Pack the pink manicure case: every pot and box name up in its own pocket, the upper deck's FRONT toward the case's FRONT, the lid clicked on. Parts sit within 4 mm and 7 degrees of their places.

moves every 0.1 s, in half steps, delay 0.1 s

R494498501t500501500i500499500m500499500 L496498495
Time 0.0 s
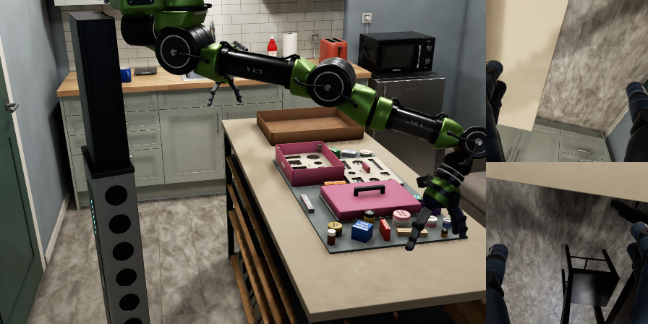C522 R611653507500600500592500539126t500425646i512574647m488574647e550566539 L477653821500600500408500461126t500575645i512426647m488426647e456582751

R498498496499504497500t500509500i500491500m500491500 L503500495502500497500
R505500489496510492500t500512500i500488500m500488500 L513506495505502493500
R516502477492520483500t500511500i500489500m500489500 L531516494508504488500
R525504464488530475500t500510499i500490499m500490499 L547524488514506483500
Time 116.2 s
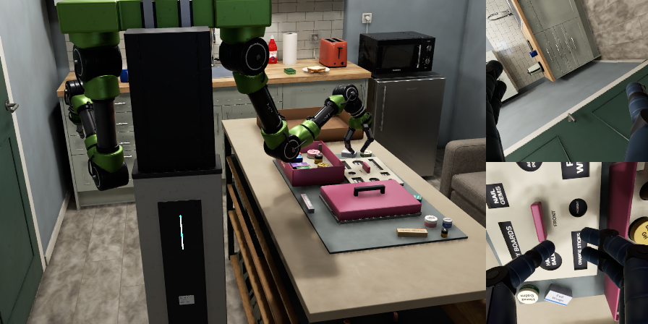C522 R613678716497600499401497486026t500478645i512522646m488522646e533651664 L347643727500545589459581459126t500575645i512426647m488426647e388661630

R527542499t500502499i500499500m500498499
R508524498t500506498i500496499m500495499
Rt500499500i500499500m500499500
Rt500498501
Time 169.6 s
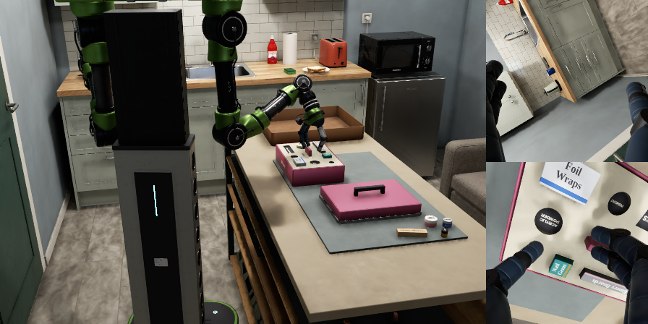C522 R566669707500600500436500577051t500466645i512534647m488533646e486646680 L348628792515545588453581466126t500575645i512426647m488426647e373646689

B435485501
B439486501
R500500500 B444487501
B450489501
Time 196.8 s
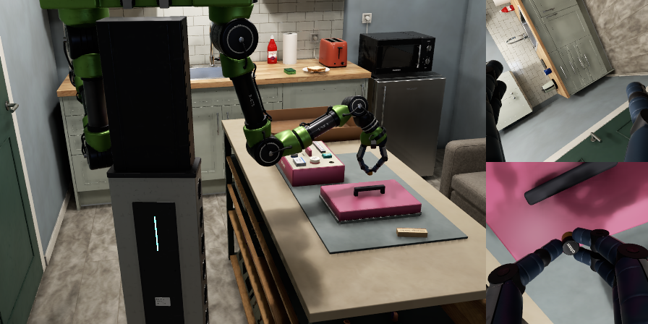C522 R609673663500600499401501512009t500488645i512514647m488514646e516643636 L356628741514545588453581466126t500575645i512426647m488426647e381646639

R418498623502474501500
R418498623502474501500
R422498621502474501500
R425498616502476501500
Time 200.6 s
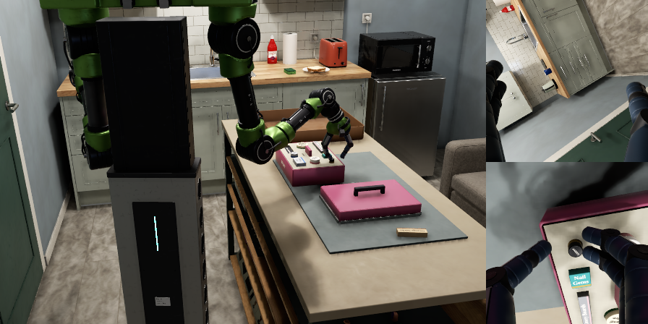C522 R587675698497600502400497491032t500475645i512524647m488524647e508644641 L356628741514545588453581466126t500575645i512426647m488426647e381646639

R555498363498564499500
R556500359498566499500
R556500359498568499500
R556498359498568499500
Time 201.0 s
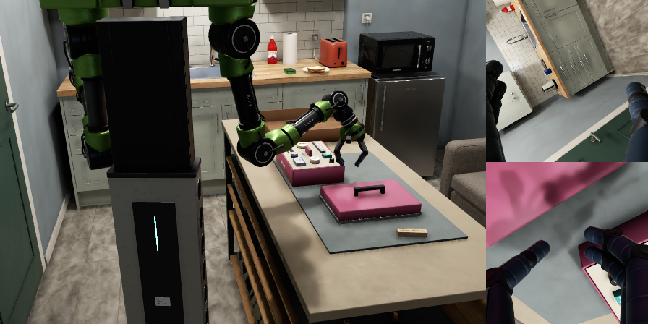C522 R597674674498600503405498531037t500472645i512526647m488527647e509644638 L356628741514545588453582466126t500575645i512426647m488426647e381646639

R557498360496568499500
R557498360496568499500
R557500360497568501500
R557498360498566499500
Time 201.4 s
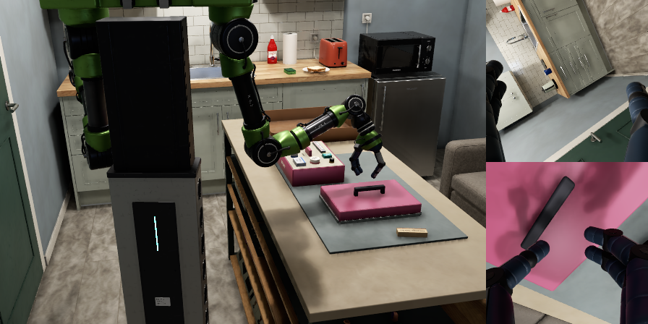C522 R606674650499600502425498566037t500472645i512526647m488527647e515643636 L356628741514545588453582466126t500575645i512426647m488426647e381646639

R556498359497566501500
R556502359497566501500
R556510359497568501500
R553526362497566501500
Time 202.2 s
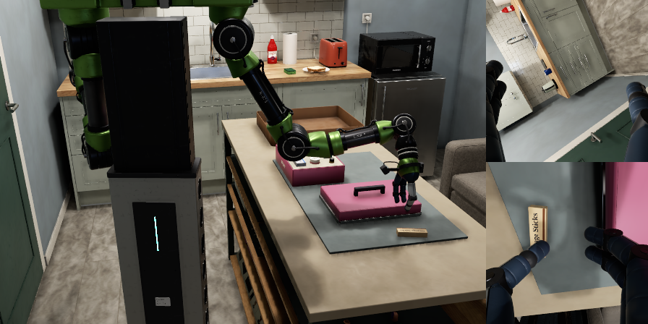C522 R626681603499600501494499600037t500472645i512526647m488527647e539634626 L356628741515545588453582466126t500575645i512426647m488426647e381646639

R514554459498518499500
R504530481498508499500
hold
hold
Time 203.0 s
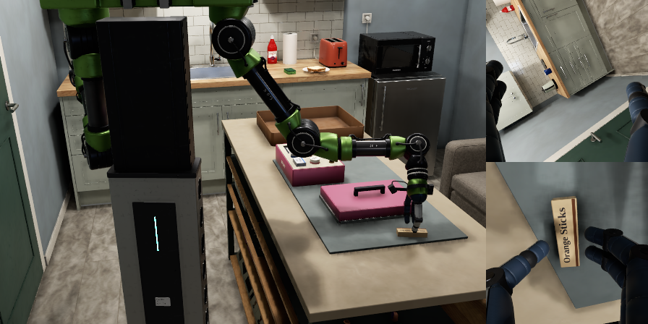C522 R629692594500600500509500600037t500472645i512526647m488527647e546630622 L356628741514545588453581466126t500575645i512426647m488426647e381646639

R496522499501502498500
R496528499
R496526499t500504500i500496500m500495500
Rt500505500i500495500m500494500
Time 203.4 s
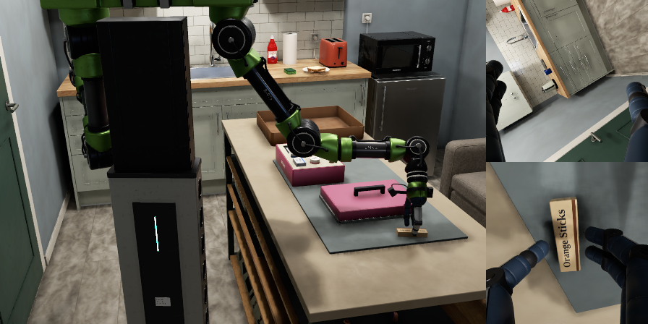C522 R629695594500600500510500600037t500472645i512526647m488527647e546630622 L356628741514545588453581466126t500575645i512426647m488426647e381646639

R498506499t500505500i500495500m500494500
Rt500505500i500495500m500494500
Rt500505500i500495500m500494500
Rt500502500i500495500m500494499
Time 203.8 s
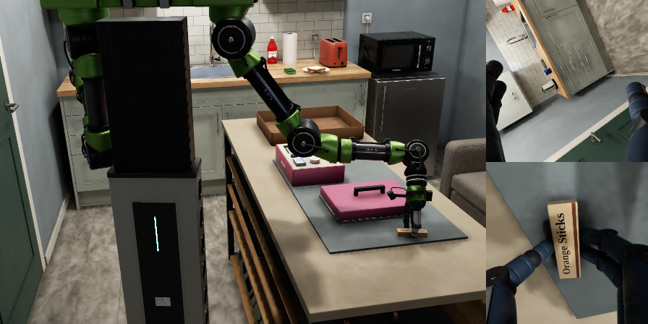C522 R629697594500600500510500600026t500478645i512521647m488521647e546630622 L356627741514545588453581466126t500575645i512426647m488426647e381646639

Ri500499500m500497499
Rt500505498i500497498m500496498
Rt500509497i500495498m500494498
Rt500510497i500494498m500493498
R497496501500498500500
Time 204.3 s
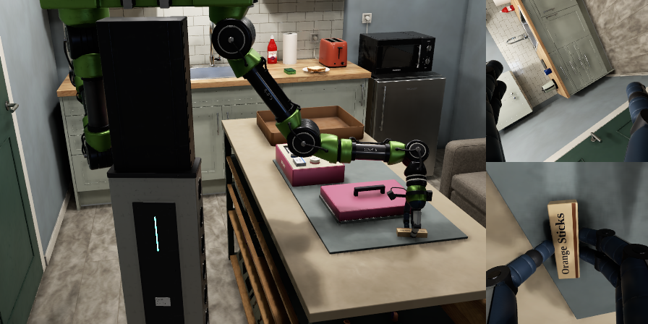C522 R629697594500600500510500600023t500479645i512519646m488519647e546630622 L356627741514545588453581466126t500575645i512426647m488426647e381646639

R489482512500494500500i500493498m500492497
R481462528500490500500
R467434555500480500500
R453410579500472500500
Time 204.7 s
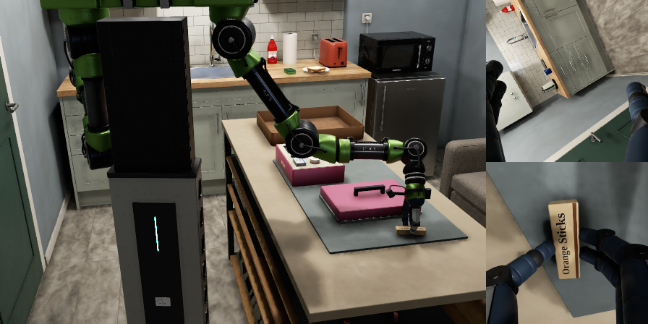C522 R628695596500600500507500600022t500480645i512519646m488519647e543631623 L356627741514545588453581466126t500575645i512426647m488426647e381646639

R442398596500466500500
R435398606502462501500
R429408614502458501500
R427422620502456501500
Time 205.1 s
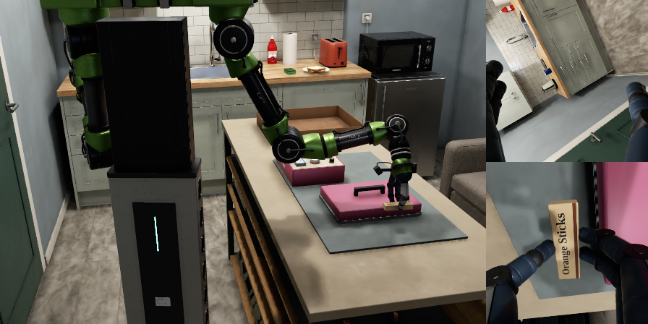C522 R620679611501600500489500599022t500480645i512519646m488519647e532637629 L356628741514545588453581466126t500575645i512426647m488426647e381646639

R423448627499454502500
R421472633499452502500
R419490636501450503500
R419496636502450501500
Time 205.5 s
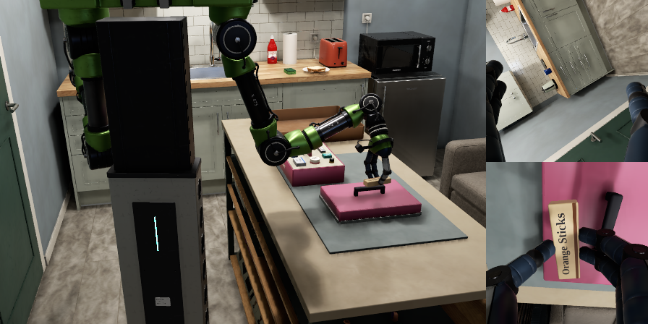C522 R607668633501600499462501593022t500480645i512519646m488519647e520642634 L356628741514545588453581466126t500575645i512426647m488426647e381646639

R419498636502450501500
R419500636502450501500
R419500636502450501500
R418500638502450501500
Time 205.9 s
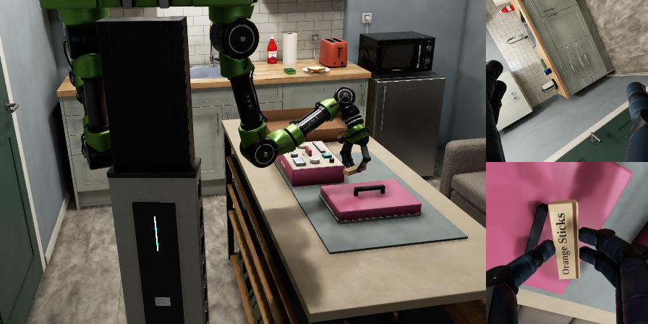C522 R593668657500600499437501578022t500480645i512519646m488519647e510644637 L356628741514545588453581466126t500575645i512426647m488426647e381646639

R418500638502450501500
R419500639502450501500
R421500637502450501500
R419500639502450501500
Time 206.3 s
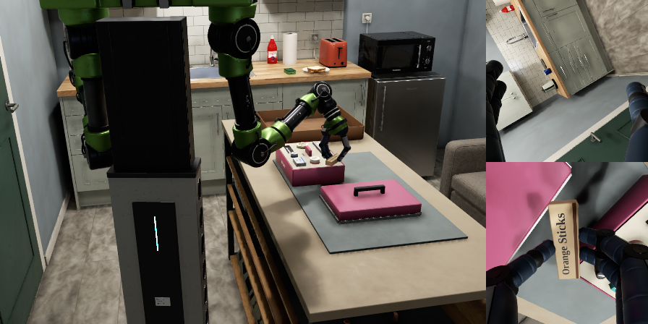C522 R580668680500600499417501556022t500480645i512519646m488519647e504645639 L356628741514545588453581466126t500575645i512426647m488426647e381646639

R418500638502450501500
R419500639502450501500
R419498639503450502500
R419498639503450502500
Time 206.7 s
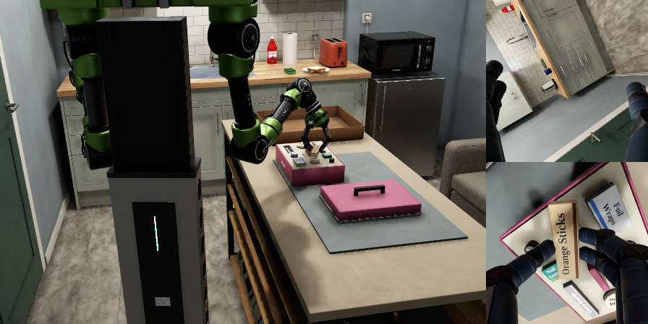C522 R566668704500600499404501529022t500480645i512519646m488519647e503644644 L356628741514545588453581466126t500575645i512426647m488426647e381646639

R421502637502450501500
R424510632503452499500
R432526613502458501500
R445542591502468501500
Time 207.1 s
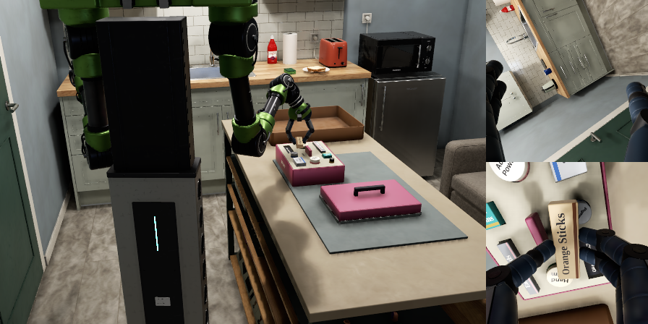C522 R554668725500600499400500503022t500480645i512519646m488519647e503642653 L356628741514545588453581466126t500575645i512426647m488426647e381646639

R466546557502478501500
R482538529
R495520511
R499508502
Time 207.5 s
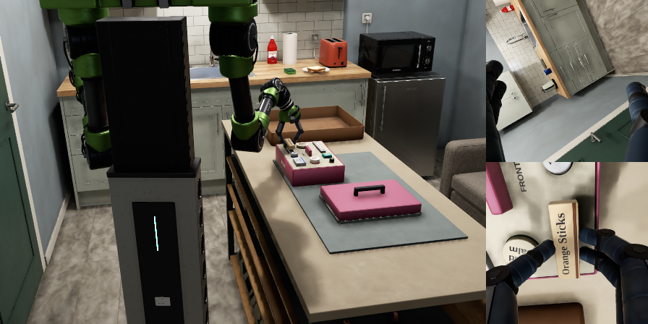C522 R545675740500600499401500484022t500480645i512519646m488519647e502641658 L356628741514545588453582466126t500575645i512426647m488426647e381646639

hold
hold
hold
R501504498502498501500
R501510498500496500500
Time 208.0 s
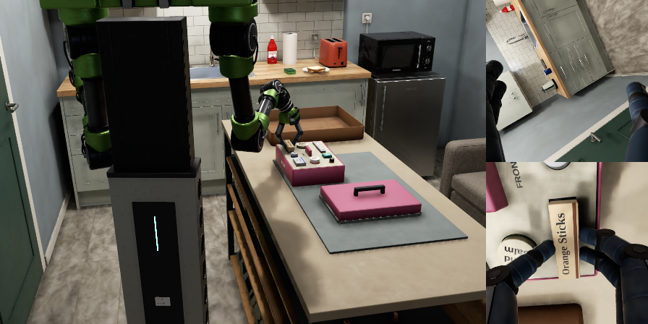C522 R545677741500600500401500483022t500480645i512519646m488519647e502641658 L356628741514545588453582466126t500575645i512426647m488426647e381646639

R499514497
R499514497500498500500
R499510497
hold
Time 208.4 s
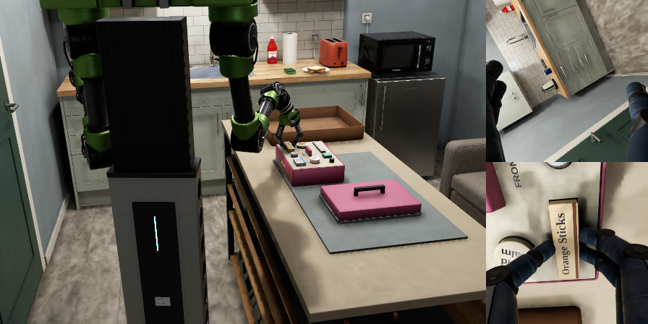C522 R545679741500600500402500482022t500480645i512519646m488519647e502641657 L356628741514545588453582466126t500575645i512426647m488426647e381646639

hold
hold
Rt500506498i500495499m500495499
Rt500502500i500498500m500498500
Rt500499500i500501500m500501500
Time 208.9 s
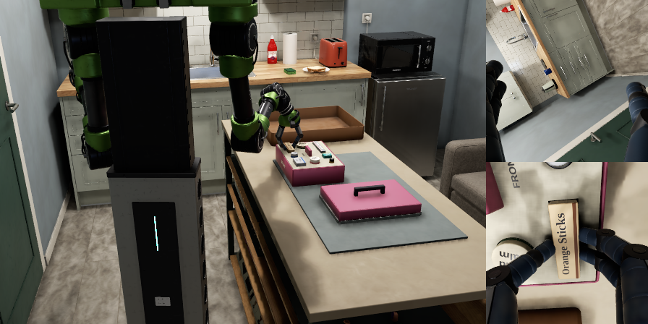C522 R545680741500600500402500482022t500480645i512519646m488519647e502641657 L356628741514545588453582466126t500575645i512426647m488426647e381646639

Rt500498500i500502500m500502500
Rt500497500i500503500m500503500
hold
Rm500503500
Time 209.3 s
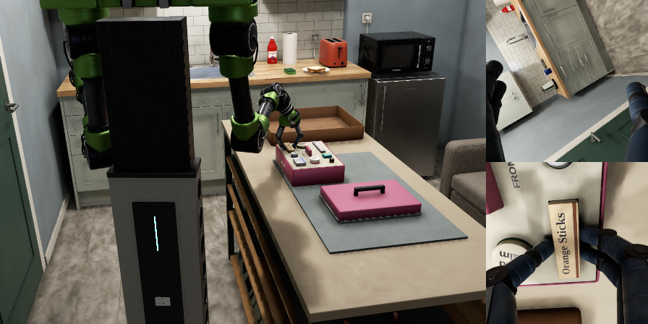C522 R545680741500600500402500482026t500478645i512521647m488521647e502641657 L356628741514545588453582466126t500575645i512426647m488426647e381646639

hold
R499496497t500499500i500501500
R506484487500506500500
R518466471500512500500t500501500i500499500m500498500
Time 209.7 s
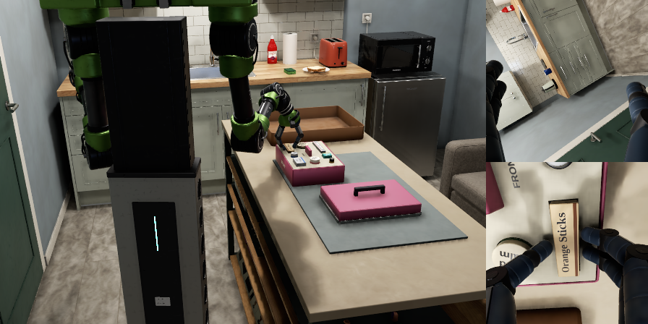C522 R545680741500600500402500482031t500476646i512523647m488524647e502641657 L356628741514545588453582466126t500575645i512426647m488426647e381646639

R537446443500526500500
R553436415500538500500
R569446392500550500500
R578466379500558500500
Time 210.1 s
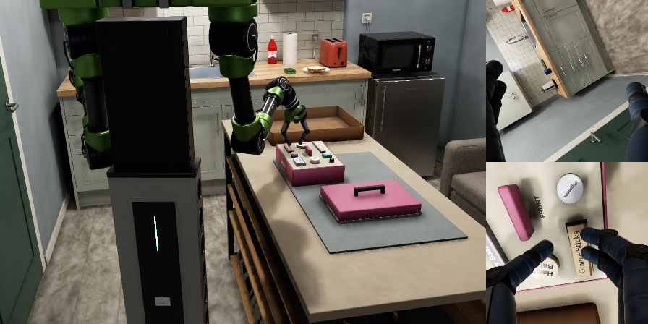C522 R552671731500600500400500498028t500477646i512522647m488522647e503642655 L356628741514545588453582466126t500575645i512426647m488426647e381646639

R584486371500562500500
R585496369498562499500
R583500368497562501500
R583500368497562501500
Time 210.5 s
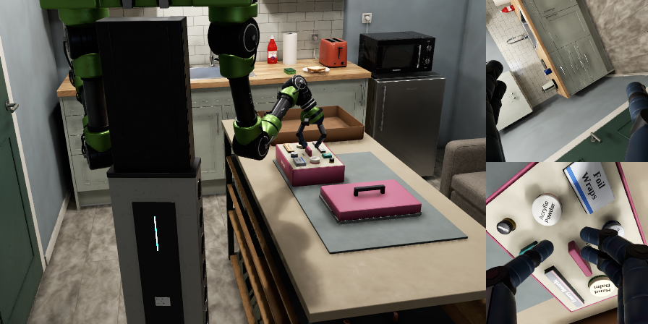C522 R566668709500600501406499533028t500477646i512522647m488522647e505643648 L356628741514545588453582466126t500575645i512426647m488426647e381646639

R583500368498562499500
R583500368498562499500
R584500366498562499500
R585498369498562499500
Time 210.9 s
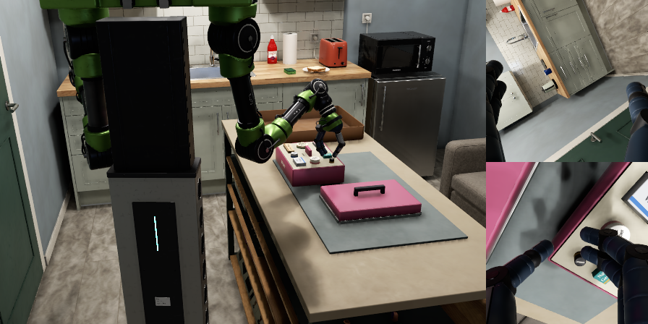C522 R580668687500600501424499565028t500477646i512522647m488522647e508644643 L356628741514545588453582466126t500575645i512426647m488426647e381646639

R585500369498562499500
R585500369498562499500
R582504370498560499500
R578510376498558499500
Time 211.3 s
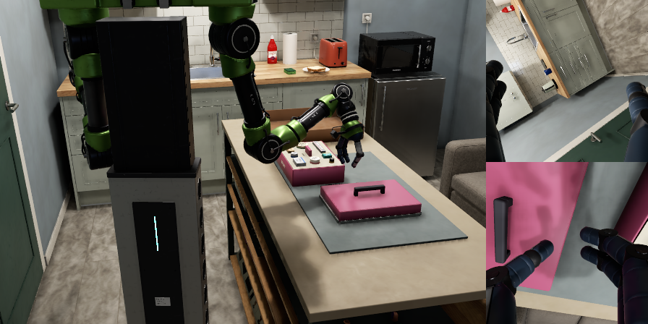C522 R595669664500600501454499589028t500477646i512522647m488522647e514643641 L356628741515545588453582466126t500575645i512426647m488426647e381646639

R565528394498548499500
R551542419498538499500
R531544448498524499500
R515534474
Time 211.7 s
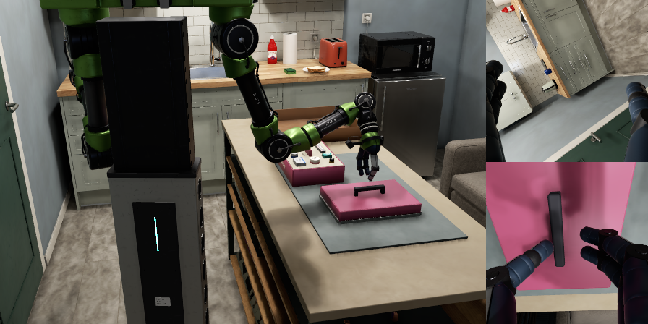C522 R606674647500600501480499598028t500477646i512522647m488522647e523641639 L356627741514545588453581466126t500575645i512426647m488426647e381646639

hold
R498508496
R497500498500500500500
hold
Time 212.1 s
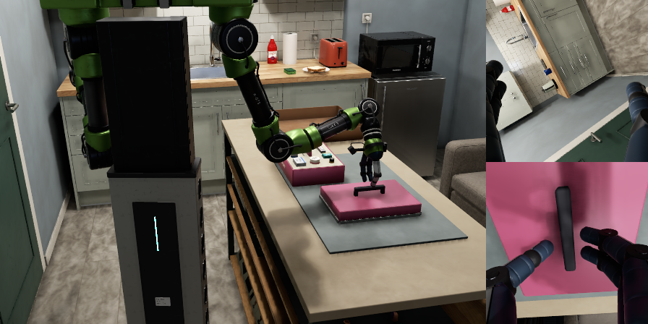C522 R607677645500600500483500599028t500477646i512522647m488522647e524640638 L356628741514545588453581466126t500575645i512426647m488426647e381646639

hold
R499512497
R500526500
R498534499
R498530499t500504500i500495500m500494500
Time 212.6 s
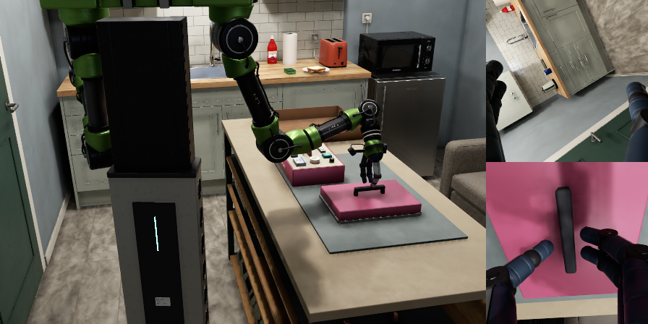C522 R607679645500600500483500599028t500477646i512522647m488522647e523640638 L356628741514545588453581466126t500575645i512426647m488426647e381646639

R498520499t500505500i500494500
Rt500505500i500494500m500493500
Rt500505500i500494499m500493499
Rt500505500i500494499m500493499
